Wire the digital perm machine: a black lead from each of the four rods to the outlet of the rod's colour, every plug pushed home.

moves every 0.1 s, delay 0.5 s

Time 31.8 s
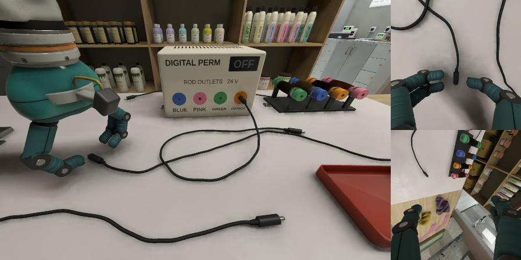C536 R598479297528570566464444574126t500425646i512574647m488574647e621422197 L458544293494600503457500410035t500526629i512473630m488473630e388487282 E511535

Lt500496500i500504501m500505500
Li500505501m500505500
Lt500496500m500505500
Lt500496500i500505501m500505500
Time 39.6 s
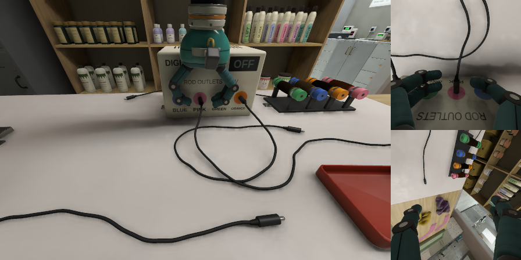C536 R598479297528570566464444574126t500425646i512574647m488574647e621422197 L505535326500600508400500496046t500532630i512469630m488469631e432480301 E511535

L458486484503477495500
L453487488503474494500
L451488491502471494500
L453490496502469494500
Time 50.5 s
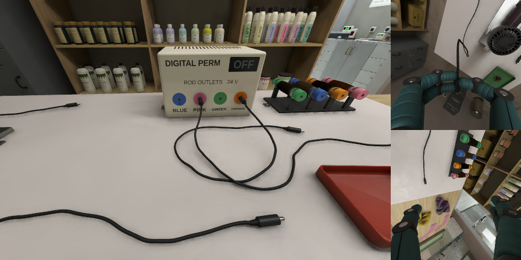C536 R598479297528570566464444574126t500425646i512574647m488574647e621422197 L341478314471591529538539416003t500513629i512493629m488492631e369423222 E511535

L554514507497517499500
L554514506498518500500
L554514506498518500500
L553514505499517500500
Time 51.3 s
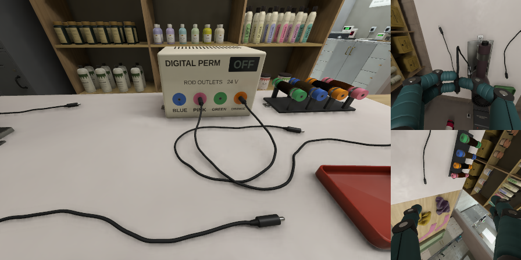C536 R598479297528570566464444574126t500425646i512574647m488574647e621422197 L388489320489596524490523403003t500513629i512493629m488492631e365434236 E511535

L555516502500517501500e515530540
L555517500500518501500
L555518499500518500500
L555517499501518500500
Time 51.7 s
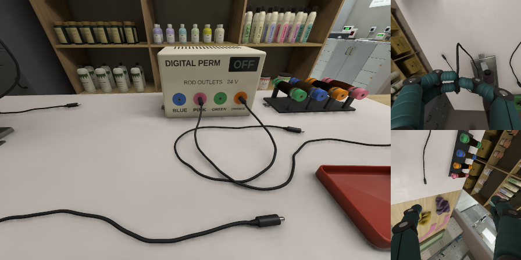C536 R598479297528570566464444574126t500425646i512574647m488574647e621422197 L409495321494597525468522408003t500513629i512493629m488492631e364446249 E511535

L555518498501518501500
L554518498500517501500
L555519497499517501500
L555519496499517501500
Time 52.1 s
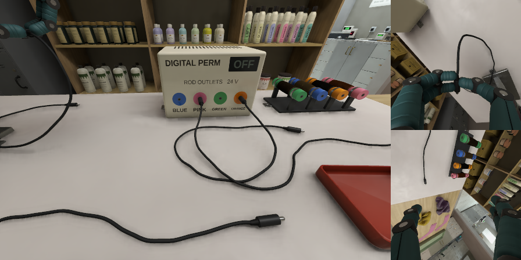C536 R598479297528570566464444574126t500425646i512574647m488574647e621422197 L436503321500597526442521421003t500513629i512493629m488492631e371459267 E511535

L555519495499518502500
L555519495498517502500
L555519494498517503500
L555520494497517503500
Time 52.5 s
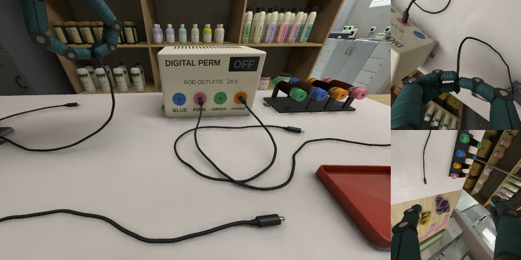C536 R598479297528570566464444574126t500425646i512574647m488574647e621422197 L460510320505596526423520440003t500513629i512493629m488492631e384470282 E511535

L555520493496517504500
L553520493496518505500
L548519495496517505500
L540517498496515505500
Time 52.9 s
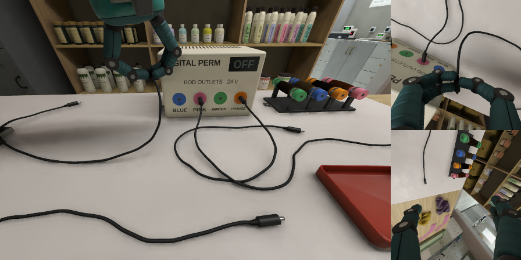C536 R598479297528570566464444574126t500425646i512574647m488574647e621422197 L484519318508597522409516461003t500513629i512493629m488492631e404478294 E511535

L529514504497513505500
L519512510498510504500
L509509514498506502500
L502506514499503501500
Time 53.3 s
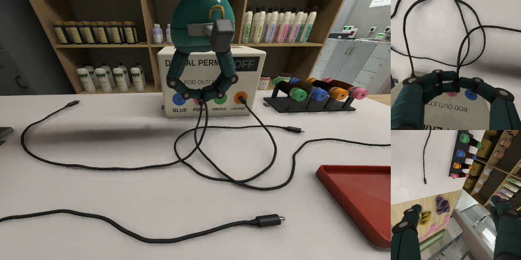C536 R598479297528570566464444574126t500425646i512574647m488574647e621422197 L507527315506599515401508486003t500513629i512493629m488492631e427482300 E511535

L499503511
L499502507
hold
hold
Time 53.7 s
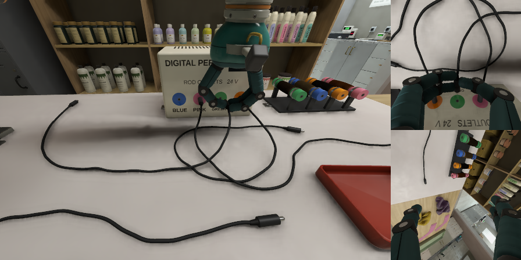C536 R598479297528570566464444574126t500425646i512574647m488574647e621422197 L518533317501600510400501502003t500513629i512493629m488492631e443483301 E511535

hold
hold
hold
hold
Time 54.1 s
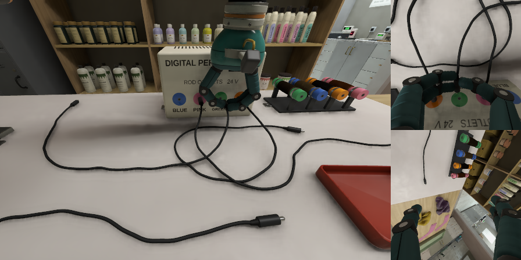C536 R598479297528570566464444574126t500425646i512574647m488574647e621422197 L519535321500600509400500505003t500513629i512493629m488492631e445483301 E511535

L499500503500498501500
L499500505499497501500
L499500506
L499500507500498500500
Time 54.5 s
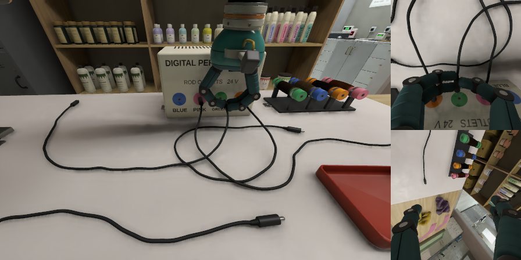C536 R598479297528570566464444574126t500425646i512574647m488574647e621422197 L519535321500600509400500505003t500513629i512493629m488492631e445483301 E511535

L499500507
L499500506
L500500505
L500500506
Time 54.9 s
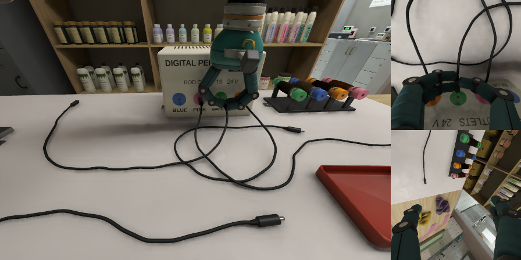C536 R598479297528570566464444574126t500425646i512574647m488574647e621422197 L518535323499600508400499502003t500513629i512493629m488492631e445483301 E511535

L499500508
L499500511
L499500511
L499500510
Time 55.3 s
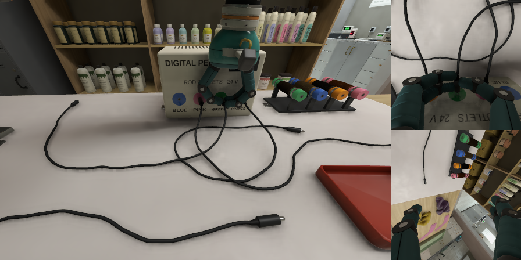C536 R598479297528570566464444574126t500425646i512574647m488574647e621422197 L518535325499600508400499500003t500513629i512493629m488492631e446482301 E511535

hold
hold
hold
L500499505
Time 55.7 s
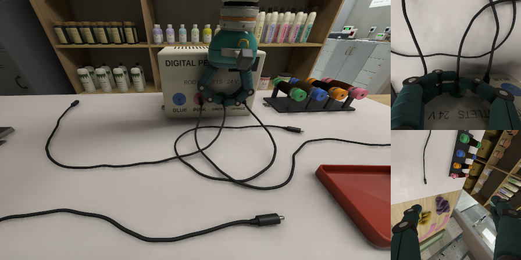C536 R598479297528569566464444574126t500425646i512574647m488574647e621422197 L518535328499600508400499501003t500513629i512493629m488493631e446482301 E511535

L500499502e499496501
L500499500
L500499498
hold
hold
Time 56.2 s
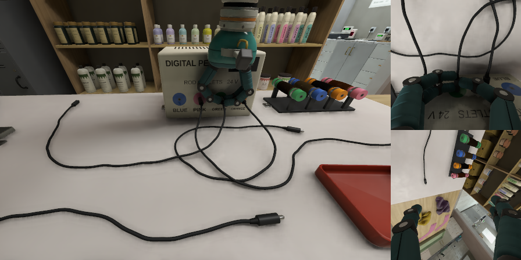C536 R598479297528569566464444574126t500425646i512574647m488574647e621422197 L518535328499600508400499501003t500513629i512493629m488493631e447482301 E511535

hold
Lt500492494i500503497m500506495
L501500498t500507499i500488501m500489499
Lt500517501i500482501m500479500
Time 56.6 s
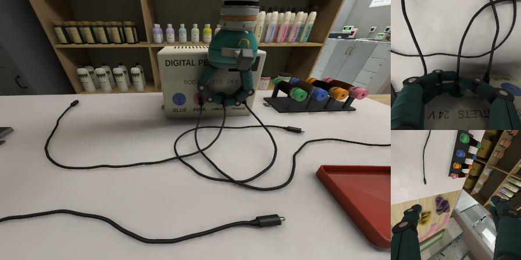C536 R598479297528570566464444574126t500425646i512574647m488574647e621422197 L518535327499600509400499500003t500513629i512494629m488492631e446481301 E511535

Lt500519501i500478501
Lt500514502m500484500
Lm500486500
Lt500502501m500489500
Lm500492500
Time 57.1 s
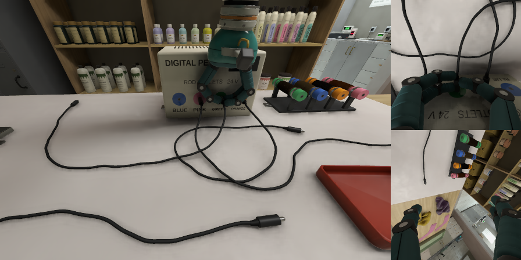C536 R598479297528570566464444574126t500425646i512574647m488574647e621422197 L518535327499600508400499500004t500513629i512493629m488492631e446481301 E511535

Lm500493501
L500501500t500499500m500495502
L500500499t500499499
L500497496m500497502
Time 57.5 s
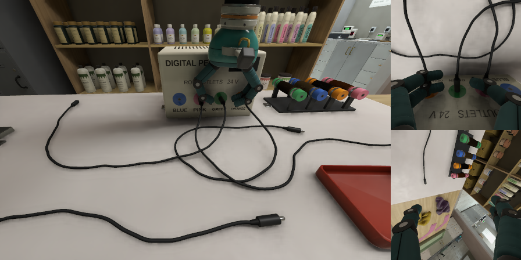C536 R598479297528570566464444574126t500425646i512574647m488574647e621422197 L518535327500600509400500500042t500532630i512471630m488473630e446481301 E511535

L501491491t500500499m500498502
L501485486502501498500m500501501
L500482478506503494500m500504500
L499482469510505491500m500504499
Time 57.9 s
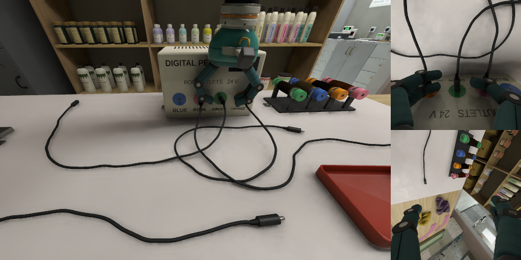C536 R598479297528570566464444574126t500425646i512574647m488574647e621422197 L518535327499600509400499500047t500532630i512469630m488467629e446481301 E511535

L498483462514506486500m500503499
L498484457517508483500
L498485456517508481500m500501500
L498486459515508482500
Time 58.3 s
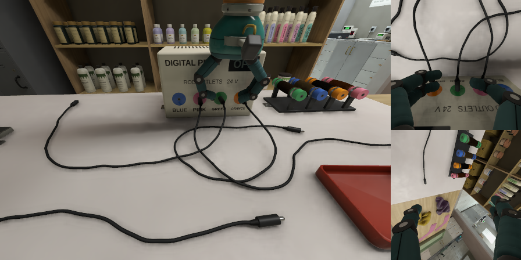C536 R598479297528570566464444574126t500425646i512574647m488574647e621422197 L518530322502599511400502502048t500532629i512469630m488465632e444480301 E511535

L499490468512507486500
L500493478508505490500
L500497489
L500499497501501499500
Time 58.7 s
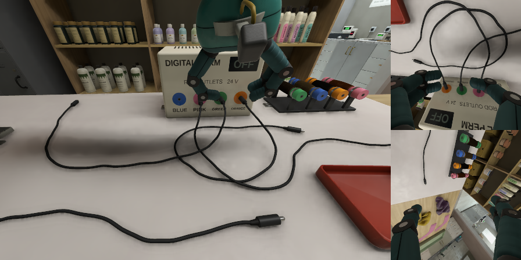C536 R598479297528570566464444574126t500425646i512574647m488574647e621422197 L518523308521593529402518512046t500532629i512469630m488468631e432482301 E511535

hold
hold
hold
B500499500
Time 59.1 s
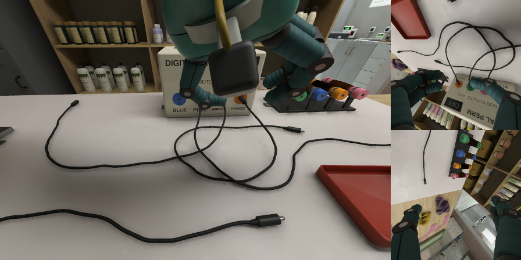C536 R598479297528570566464444574126t500425646i512574647m488574647e621422197 L517518294544579542411536526046t500532629i512469630m488469631e424486299 E511535

B500497500
B500494500
B500491500
B500488500
B500486500
B501484500
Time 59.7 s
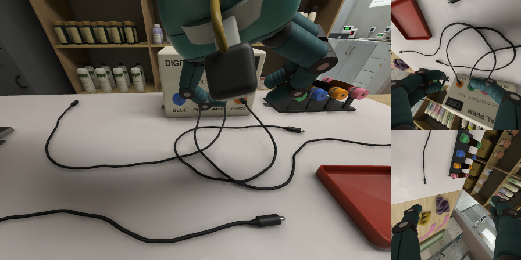C536 R598479297528570566464444574126t500425646i512574647m488574647e621422197 L517518294545579542411536527046t500532629i512469630m488469631e424486299 E511535

B501481500
B501478500
B501476500
B501474500
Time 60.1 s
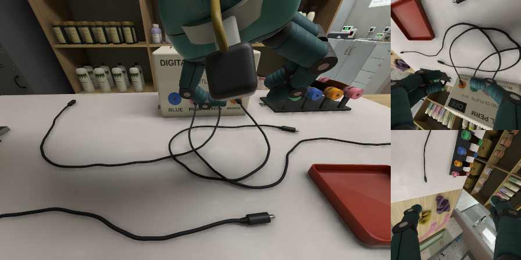C536 R598479297528570566464444574126t500425646i512574647m488574647e622422197 L517518294545579542411536527046t500532629i512469630m488469631e424486299 E511535

B500472500
B501470500
L500500499 B501468500
B501466500
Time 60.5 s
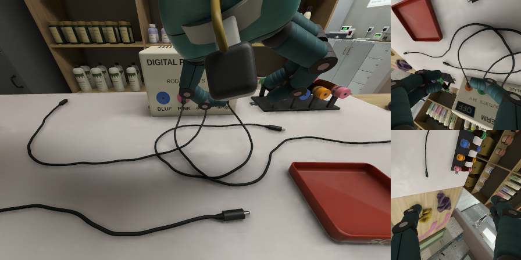C536 R598479297528570566464444574126t500425646i512574647m488574647e621422197 L517518294545579542411536527046t500532629i512469630m488469631e424486299 E511535

B501465501
B501464501
B501463500
B501462500
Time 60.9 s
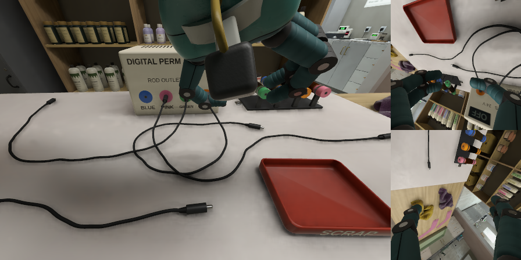C536 R598479297528570566464444574126t500425646i512574647m488574647e621422197 L517518294545579542411536527046t500532629i512469630m488469631e424486299 E511535

B501461500
B501460500
B502460500
B502460500
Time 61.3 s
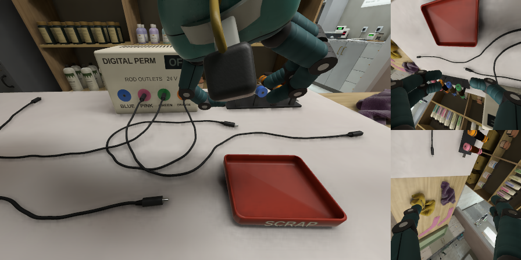C536 R598479297528570566464444574126t500425646i512574647m488574647e621422197 L517518294544579542411536527046t500532629i512469630m488469631e424486299 E511535

B501460500
B501461500
B501461500
L500500500 B501461500
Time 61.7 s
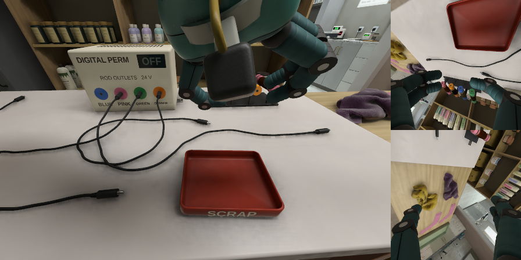C536 R598479297528570566464444574126t500425646i512574647m488574647e621422197 L517518294545579542411536527046t500532629i512469630m488469631e424486299 E511535

B501462500
B501463500
B501464500
B501466500
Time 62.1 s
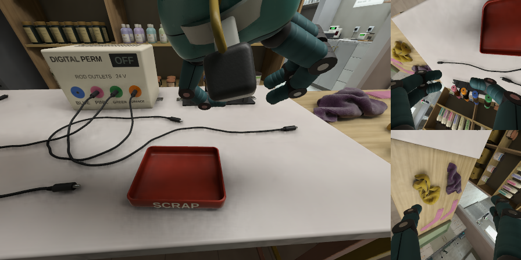C536 R598479297528570566464444574126t500425646i512574647m488574647e621422197 L517518294544579542411536527046t500532629i512469630m488469631e423486299 E511535

B501468500
B501469500
B501471501
B501473501
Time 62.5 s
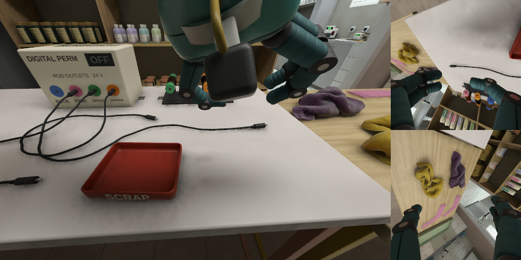C536 R598479297528570566464444574126t500425646i512574647m488574647e621422197 L517518294544579542411536527046t500532629i512469630m488469631e423486299 E511535

B501475500
B501477500
B501479500
B501482500
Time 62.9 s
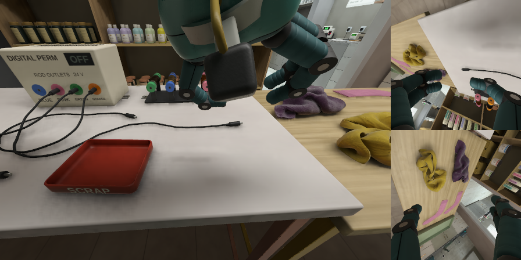C536 R598479297528570566464444574126t500425646i512574647m488574647e621422197 L517518294544579542411536527046t500532629i512469630m488469631e424486299 E511535

B500484500
B500487500
B500490500
B500493500
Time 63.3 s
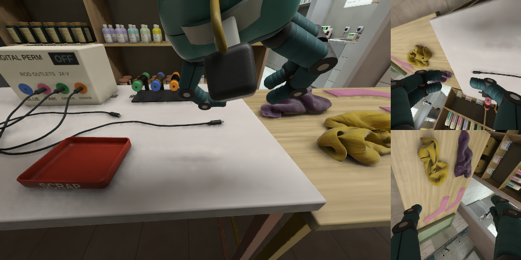C536 R598479297528570566464444574126t500425646i512574647m488574647e621422197 L517518294544579542411536527046t500532629i512469630m488469631e424486299 E511535

B500495500
hold
hold
hold
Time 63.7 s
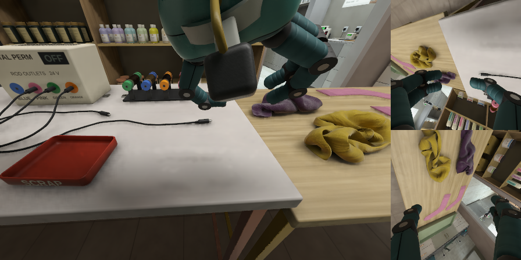C536 R598479297528570566464444574126t500425646i512574647m488574647e621422197 L517518294544579542411536527046t500532629i512469630m488469631e423486299 E511535

L497500502501501501500
L495501505501502503500
L491501509502505506500
L486502514504507508500
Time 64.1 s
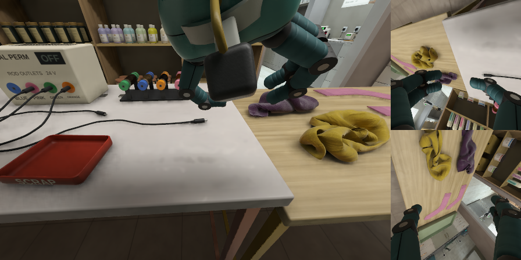C536 R598479297528570566464444574126t500425646i512574647m488574647e621422197 L517518294544579542411536527046t500532629i512469630m488469631e423486299 E511535

L481503518506509510500
L477503520507511511500
L475503521508512512500
L473504521509513512500
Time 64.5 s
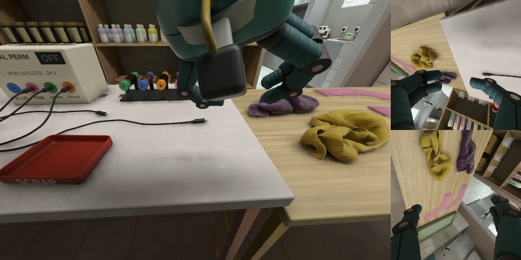C536 R598479297528570566464444574126t500425646i512574647m488574647e621422197 L517518294544579543410535528046t500532629i512469630m488469631e423486299 E511535

L473505521510513512500
L472505520511513512500
L472505518512512512500
L472505518513512512500
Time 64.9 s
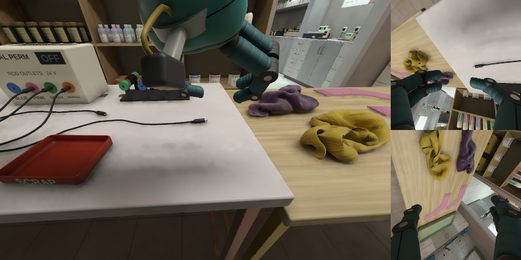C536 R598479297528570566464444574126t500425646i512574647m488574647e621422197 L509519302538581544411519542046t500532629i512469630m488469631e415480298 E511535

L472505517512512512500
L471506516511511513500
L470506516511511514500
L471506515510511514500
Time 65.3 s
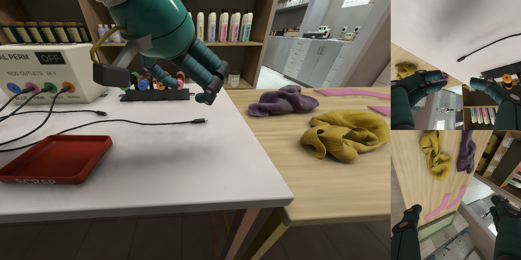C536 R598479297528570566464444574126t500425646i512574647m488574647e621422197 L497521311533580549420496560046t500532629i512469630m488469631e403474295 E511535

L470506514509510515500
L469507514509510516500
L469507513508511516500
L469507512507510516500
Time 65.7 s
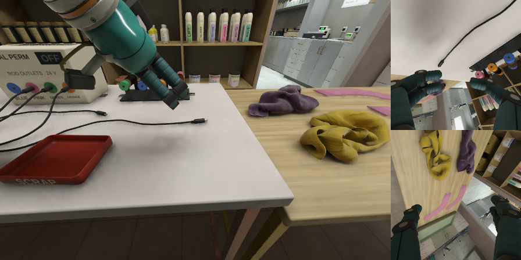C536 R598479297528570566464444574126t500425646i512574647m488574647e621422197 L484524319528576559435470570046t500532629i512469630m488469631e393470289 E511535

L469506512504510517500
L469507511499511518500
L468507511490511518500
L466507512483512518500
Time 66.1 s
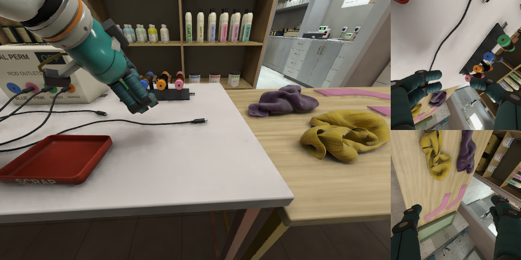C536 R598479297528570566464444574126t500425646i512574647m488574647e621422197 L473526325522573565453450572046t500532629i512469630m488469631e386466284 E511535

L466506512479514516500
L467507510476515513500
L471508508474515510500
L475508507473516506500
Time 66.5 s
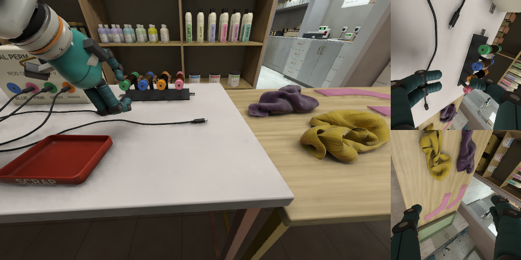C536 R598479297528570566464444574126t500425646i512574647m488574647e621422197 L457529331514573567483435574046t500532629i512469630m488469631e380462278 E511535

L482509505475514503500
L488510503479511501500
L494510501485507500500
L498509500490504499500
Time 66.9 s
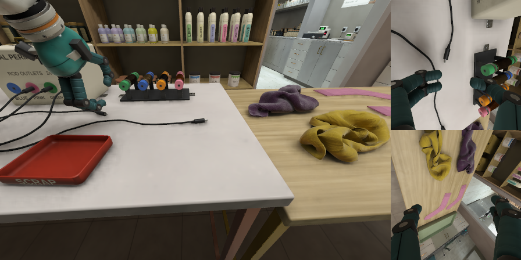C536 R598479297528570566464444574126t500425646i512574647m488574647e621422197 L443533336506591542512458590046t500532629i512469630m488469631e379453276 E511535

L500506500
L500504500499500500500
hold
hold
